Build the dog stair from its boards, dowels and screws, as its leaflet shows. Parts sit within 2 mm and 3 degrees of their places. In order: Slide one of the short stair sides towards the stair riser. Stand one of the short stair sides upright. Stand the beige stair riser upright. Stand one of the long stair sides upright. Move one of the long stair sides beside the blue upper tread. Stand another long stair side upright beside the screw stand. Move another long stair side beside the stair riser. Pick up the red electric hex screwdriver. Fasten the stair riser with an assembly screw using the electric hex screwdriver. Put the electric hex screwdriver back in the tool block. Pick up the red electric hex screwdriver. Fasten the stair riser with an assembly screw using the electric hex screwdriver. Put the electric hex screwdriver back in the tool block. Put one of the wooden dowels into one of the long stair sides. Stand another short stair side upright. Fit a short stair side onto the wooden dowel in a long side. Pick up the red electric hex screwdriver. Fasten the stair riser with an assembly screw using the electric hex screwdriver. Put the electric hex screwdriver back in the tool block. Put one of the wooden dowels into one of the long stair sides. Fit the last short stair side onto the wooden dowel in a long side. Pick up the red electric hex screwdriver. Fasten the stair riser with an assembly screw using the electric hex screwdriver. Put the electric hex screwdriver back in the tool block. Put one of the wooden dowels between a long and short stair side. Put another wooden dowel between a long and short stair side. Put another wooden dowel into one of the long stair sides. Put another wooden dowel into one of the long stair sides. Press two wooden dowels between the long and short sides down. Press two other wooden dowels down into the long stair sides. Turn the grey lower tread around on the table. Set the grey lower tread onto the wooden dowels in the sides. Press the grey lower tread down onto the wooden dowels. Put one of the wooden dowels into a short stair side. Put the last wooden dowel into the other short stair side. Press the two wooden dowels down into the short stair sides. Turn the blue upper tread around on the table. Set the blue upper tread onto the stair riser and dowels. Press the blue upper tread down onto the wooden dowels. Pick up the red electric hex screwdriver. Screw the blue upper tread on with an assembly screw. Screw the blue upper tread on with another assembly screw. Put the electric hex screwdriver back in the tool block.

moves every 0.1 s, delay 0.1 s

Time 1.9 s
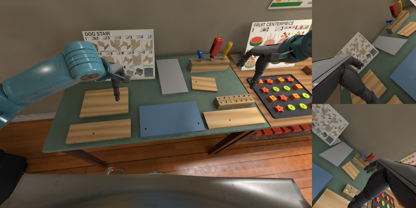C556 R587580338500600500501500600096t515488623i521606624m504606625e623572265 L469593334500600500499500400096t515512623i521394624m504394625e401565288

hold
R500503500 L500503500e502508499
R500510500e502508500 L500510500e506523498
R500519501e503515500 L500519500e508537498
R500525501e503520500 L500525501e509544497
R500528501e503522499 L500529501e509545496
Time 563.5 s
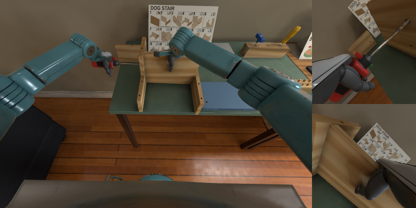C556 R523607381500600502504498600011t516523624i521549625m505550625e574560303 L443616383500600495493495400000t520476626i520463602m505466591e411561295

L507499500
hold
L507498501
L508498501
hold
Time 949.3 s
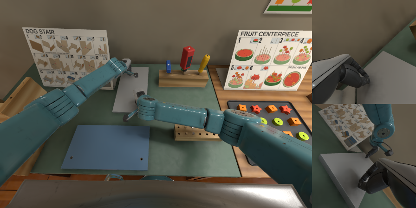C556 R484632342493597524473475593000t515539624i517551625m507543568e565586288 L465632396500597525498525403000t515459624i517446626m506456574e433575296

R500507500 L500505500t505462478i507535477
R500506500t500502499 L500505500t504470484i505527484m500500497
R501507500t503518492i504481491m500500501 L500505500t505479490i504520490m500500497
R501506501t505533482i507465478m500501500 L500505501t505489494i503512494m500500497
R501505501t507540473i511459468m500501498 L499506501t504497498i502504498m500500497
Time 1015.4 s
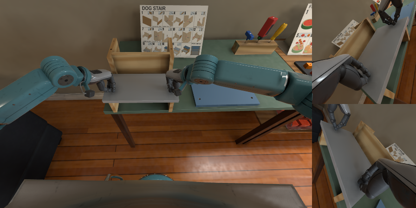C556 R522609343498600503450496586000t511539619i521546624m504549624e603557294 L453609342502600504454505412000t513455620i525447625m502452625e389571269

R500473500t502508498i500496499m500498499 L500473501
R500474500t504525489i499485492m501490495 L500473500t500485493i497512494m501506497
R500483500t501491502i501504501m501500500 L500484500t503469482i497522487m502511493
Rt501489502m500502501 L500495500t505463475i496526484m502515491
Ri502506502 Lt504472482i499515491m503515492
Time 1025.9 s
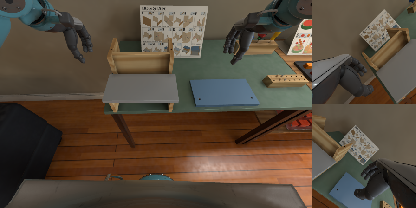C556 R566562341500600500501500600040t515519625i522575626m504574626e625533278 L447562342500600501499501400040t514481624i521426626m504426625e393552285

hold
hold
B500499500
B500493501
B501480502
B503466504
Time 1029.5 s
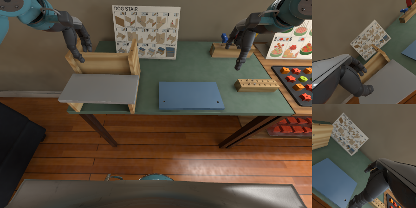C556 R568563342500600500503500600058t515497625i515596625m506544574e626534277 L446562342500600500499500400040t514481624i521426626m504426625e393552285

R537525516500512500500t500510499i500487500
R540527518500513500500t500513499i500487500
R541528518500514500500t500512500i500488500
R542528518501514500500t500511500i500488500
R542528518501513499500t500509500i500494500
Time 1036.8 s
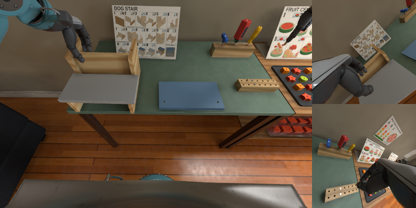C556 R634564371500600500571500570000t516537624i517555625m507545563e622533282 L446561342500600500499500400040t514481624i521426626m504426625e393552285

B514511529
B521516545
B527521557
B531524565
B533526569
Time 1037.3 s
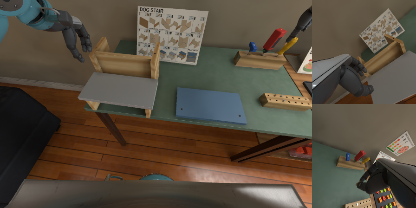C556 R634564371500600500571500570000t516538624i517555625m507545563e624533277 L446561342500600501499501400040t514481624i521426626m504426625e396552286

B533526570
B531525567
B528523560
B524519550
B518513538
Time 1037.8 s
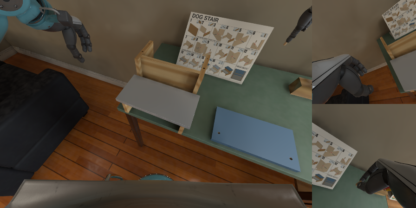C556 R634564371500600500571500570000t516537624i517555625m507545563e622532282 L446562342500600500499500400040t514481624i521426626m504426625e393552284

B510507523
hold
hold
Rt501511496
hold
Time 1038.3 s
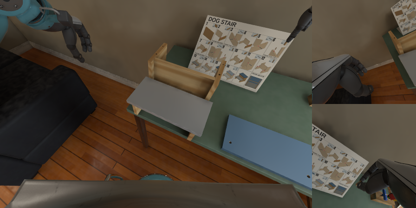C556 R634564371500600500571500570000t516537624i517555625m507545563e621533283 L446561342500600501499501400040t514481624i521426626m504426625e393552285

hold
hold
hold
R487500501500495500500
R472500502500491500500
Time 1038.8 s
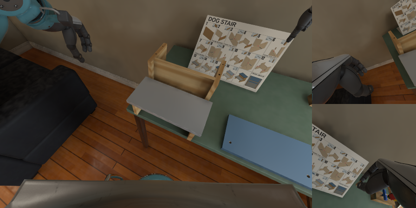C556 R634564371500600500571500571000t516538624i517555625m507545563e622533282 L446561342500600500499500400040t514481624i521426626m504426625e393552285

R459500502500487500500
R453500503500485500500
R449500503500483500500
R447500504500482501500
R446500504500482501500e493499507
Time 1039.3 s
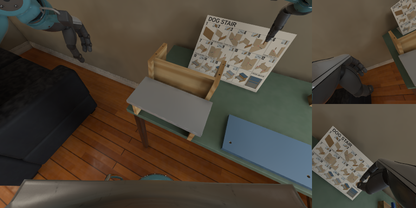C556 R611564372501600500550499587000t516538624i517555625m507545563e621534283 L446561342500600500499500400040t514481624i521426626m504426625e393552285

R446500503500482501500
R447500503500482500500
R447500503500482500500
R446500504500482500500
R446500504500482501500
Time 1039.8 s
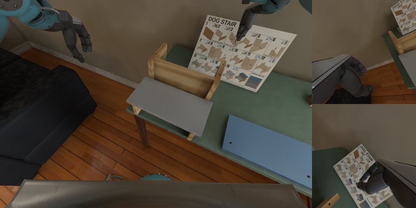C556 R580564374501600501516499599000t516538624i517555625m507545563e614535290 L446561342500600500499500400040t514481624i521426626m504426625e393552285

R446500503500482501500e481498515
R447500503500482500500e480497514
R447500503500482500500
R447500503500482501500
R447500504500482501500
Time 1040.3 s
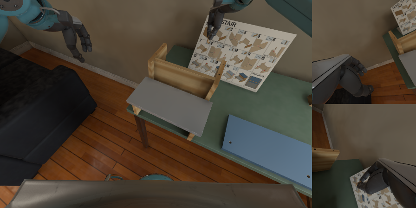C556 R555564375500600500487500599000t516538624i517555625m507545563e605534296 L446561342500600500499500400040t514481624i521426626m504426625e393552285

R447500504501482500500
R446500503501482500500
R446500503500482500500
R447500503500482500500e462495512
R447500504501483501500
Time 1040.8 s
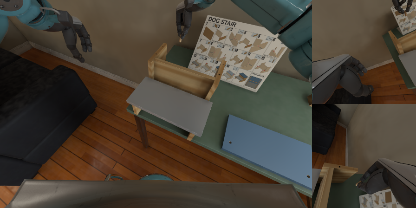C556 R527564377500600500456500590000t516538624i517555625m507545563e588535304 L446561342500600500499500400040t514481624i521426626m504426625e393552285

R449503503501483501500
R454509502500485500500
R469519502500490500500
R485527501500495500500
R496527501
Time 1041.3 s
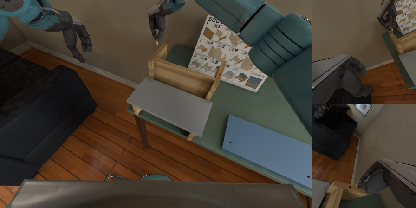C556 R505571378500600500435500576000t516538624i517555625m507545563e568537307 L446562342500600500499500400040t514481624i521426626m504426625e393552285

R500521500
R500511500
hold
R500500500
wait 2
R501503501499500502500
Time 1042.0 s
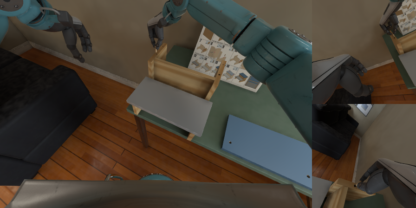C556 R505577378499600501435499576000t516538624i517555625m507545563e568540307 L446561342500600500499500400040t514481624i521426626m504426625e393552285

R501505502498500503500
R502507502498500503500
R501506501498500502500
R501504500
hold
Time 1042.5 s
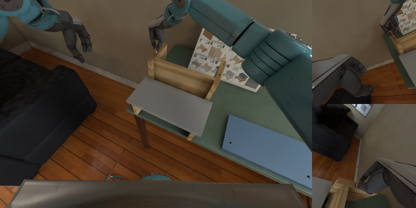C556 R505579379496600498435499576000t516538624i517555625m507545563e568542307 L446561342500600500499500400040t514481624i521426626m504426625e393552285

hold
R500500500
hold
R500501500
R500502500
R500503500
R500504500
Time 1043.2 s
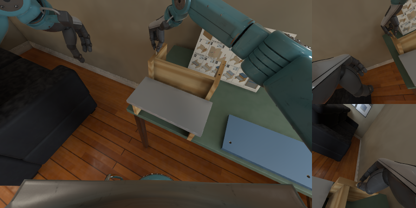C556 R505580379496600497435499576000t516538624i517555625m507545563e568542307 L446561342500600500499500400040t514481624i521426626m504426625e393552285

R500504500
R500504500
R500504500
R500504500
R500504500
hold
R500504500
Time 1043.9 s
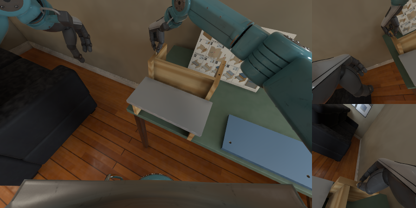C556 R505581379495600498435499576000t516538624i517555625m507545563e568543307 L446561342500600500499500400040t514481624i521426626m504426625e393552285

hold
hold
R500500500500500500500
hold
hold
hold
R500500500
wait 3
Rt500507497i501492497
Rt500502499i500498499
Rt500499500i500501500
Rt500499500i500501500
Rt500498500i500502500
Rt500498500i500502500
Rt500494500i499507500m500500502
Ri499507500
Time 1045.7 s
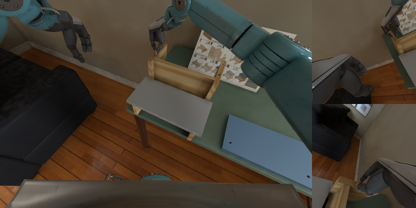C556 R505581379495600498435499576001t516535624i516558625m507545563e568543307 L446561342500600500499500400040t514481624i521426626m504426625e393552285

Rt500495500i499506500m500499507
Rm500499504
Rm500498505
Rm500499504
hold
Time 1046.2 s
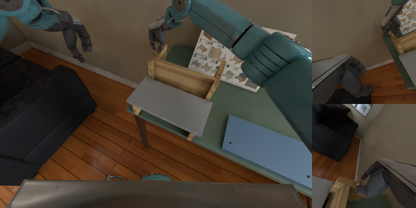C556 R505581379495600498435499576010t516529624i515565625m507543569e568543307 L446561342500600500499500400040t514481624i521426626m504426625e393552285

hold
R500494500m500501502
R500487500
R500478500
R500473500
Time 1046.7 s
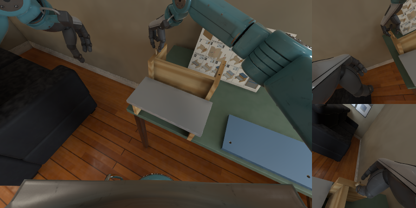C556 R505577379495600498435499576011t516529624i515565625m507543573e568540307 L446561342500600500499500400040t514481624i521426626m504426625e393552285

R500474500
R500478500
R500487500
hold
hold
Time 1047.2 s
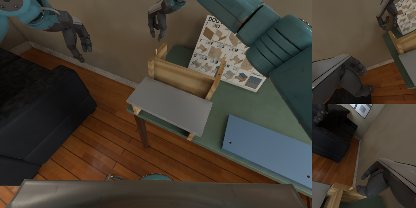C556 R505567379495600498435498576011t516529624i515565625m507543574e567535307 L446561342500600500499500400040t514481624i521426626m504426625e393552285

hold
B500498496
B498494485
R501500500499500500500 B496487470
B495480456
B493475444
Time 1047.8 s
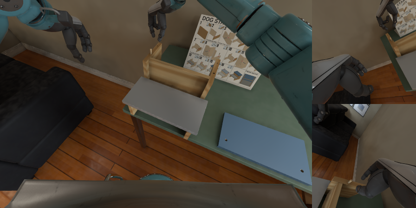C556 R505567379496600497435499576011t516529624i515565625m507543574e567535307 L447562342500600500499500400040t514481624i521426626m504426625e394552285

B492472435
R500500499 B491470430
B491470430
B491471434
B493474441
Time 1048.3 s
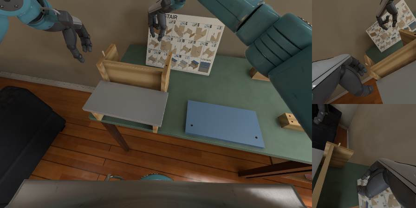C556 R505567379495600497435499576011t516529624i515565625m507543574e566535307 L446562342500600500499500400040t514481624i521426626m504426625e393552285

B494479452
B496485465
B498492480
hold
hold
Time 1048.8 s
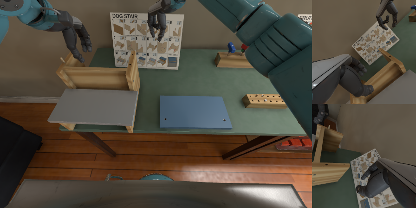C556 R505567379495600497435499576011t516528624i515565625m507543574e566535307 L446561342500600500499500400040t514481624i521426626m504426625e392552285

hold
hold
hold
R513504497500504500500
R527509494500509500500
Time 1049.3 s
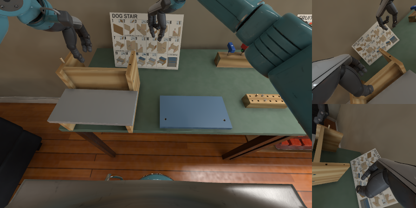C556 R505567379495600497435499576011t516529624i515565625m507543574e568536307 L446561342500600500499500400040t514481624i521426626m504426625e393552285

R541513491500513500500
R546514490500515500500
R549516489499517499500
R551516489499517499500
R552516489499517499500e542507482
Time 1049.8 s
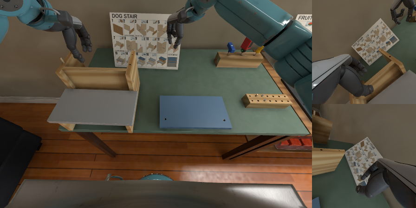C556 R525573374495600498454499589011t516528624i515565625m507543574e588542303 L446561342500600500499500400040t514481624i521426626m504426625e393552285

R552517489499517499500e539506480
R552516489499517499500e536506479
R552516489500517499500e534506478
R552516489500517499500
R552517489499517499500
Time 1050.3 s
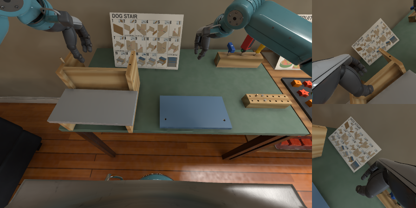C556 R552582369496600499483500599011t516528624i515565625m507543574e608546293 L446562342500600500499500400040t514481624i521426626m504426625e393552285

R551516489499517499500
R551516489499517499500
R552516489500518499500
R552516489500518499500
R552517488500517499500
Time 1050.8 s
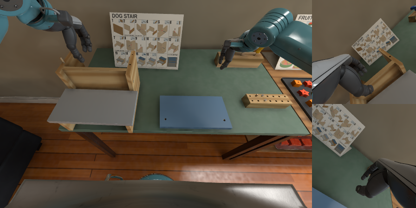C556 R579590363497600500515501599011t516528624i515565625m507543574e621549281 L446561342500600500499500400040t514481624i521426626m504426625e393552285

R551517489500517499500e516498478
R552516489500517499500
R552515489499517499500
R552517488499517499500
R552517489500517499500
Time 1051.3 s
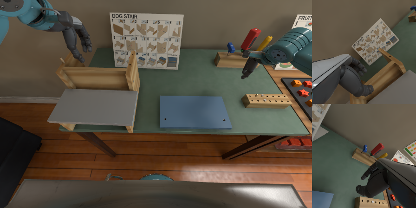C556 R606599357498600500544501590011t516528624i515565625m507543574e630549269 L446562342500600500499500400040t514481624i521426626m504426625e393552285

R551517489500517499500
R549517490500517499500
R540521491500514499500
R529526494500510500500
R516527497500505500500
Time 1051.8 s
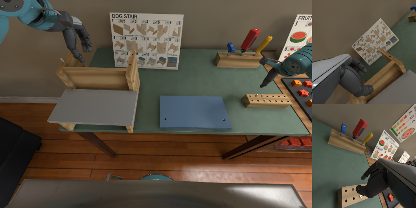C556 R633610352500600500569500572011t516528624i515565625m507543574e633551263 L446562342500600500499500400040t514481624i521426626m504426625e393552285

R505524499e498505503
R499515500
R499505500
hold
hold
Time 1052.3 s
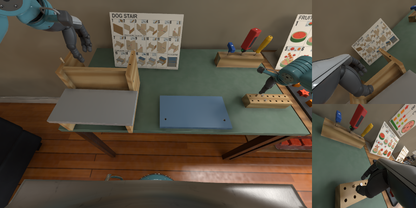C556 R635618351500600500572500570011t516528624i515565625m507543574e632552263 L446561342500600500499500400040t514481624i521426626m504426625e393552285

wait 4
R499500501
hold
hold
hold
R500506500
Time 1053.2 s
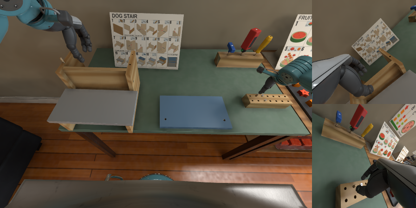C556 R635617351500600500572500570011t516528624i515565625m507543574e632552264 L446561342500600500499500400040t514481624i521426626m504426625e393552285

R500512499
R500516499500500499500
R500516499
R500514500
R500512500
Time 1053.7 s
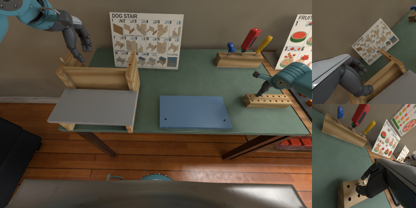C556 R635624351500600500572500570011t516528624i515565625m507543574e631554264 L446561342500600500499500400040t514481624i521426626m504426625e393552285

R500507500
R500503500
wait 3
Rt500503500i500496500
hold
Rt499503500i500496500
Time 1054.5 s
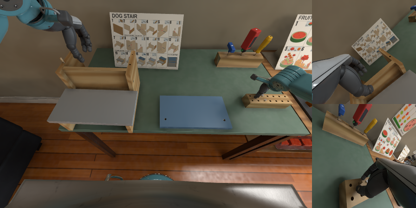C556 R635626351500600500572500570009t516530624i515564625m507543574e630556265 L446561342500600500499500400040t514481624i521426626m504426625e393552285

Rt499503500i500495500
hold
Rt500503500i501495500
Rt500503500i500495500
Ri500495500
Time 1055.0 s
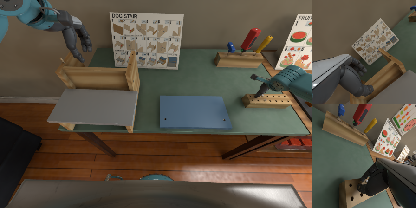C556 R635626351500600500572500570002t515533624i516558626m507543574e630556265 L446561342500600500499500400040t514481624i521426626m504426625e393552285

Rt500503501i501494500
Rt500501500i500497499
Rt501506498i501493497m500500499
Rt501511496i502489495m500500497
Rt501513496i502487495
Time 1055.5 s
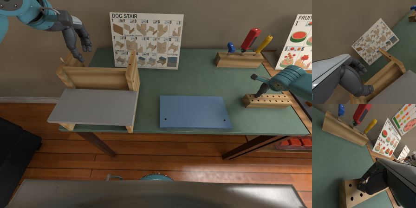C556 R635626351500600500572500570000t515535624i516554625m507543573e630556265 L446561342500600500499500400040t514481624i521426626m504426625e393552285

Rm500500497
Rt501510497i502489496m500500497
Rt501506498i501493498m500500497
Rt501504498i501494498m500500497
R500498500m500500497
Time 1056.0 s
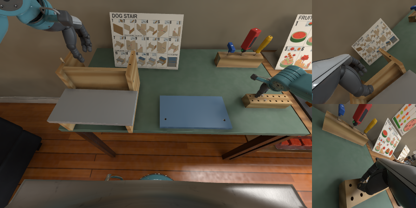C556 R635626351500600500572500570000t515536624i516554626m507544568e630556265 L446561342500600500499500400040t514481624i521426626m504426625e393552285

R500492500t501505499
R500483500m500501498
R500471500
R500462500
R500454500
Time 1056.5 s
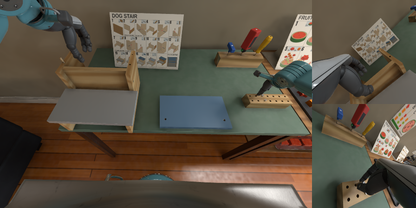C556 R635620351500600500572500570000t515535624i516554625m507544565e632553264 L446561342500600500499500400040t514481624i521426626m504426625e393552285

R500448500
R500444500
R500443500t501508498i501494498e503481500
R500443500t501509497i501492497m500500499e502480501
R500444500t501506498i501495498
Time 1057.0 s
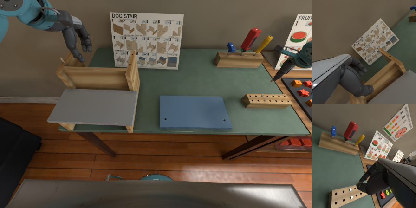C556 R635593351500600500571499570000t515535624i516554625m507545565e634545262 L446561342500600500499500400040t514481624i521426626m504426625e393552285

R500449500
R500456500
R500464501m500500501
R500473500
R500485500
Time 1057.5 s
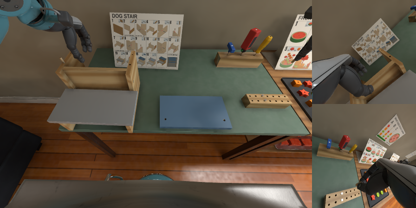C556 R635568351500600500571500570000t515536624i516554625m507545564e634538264 L446562342500600500499500400040t514481624i521426626m504426625e393552285

R500495500
hold
hold
B500504500
B500516500
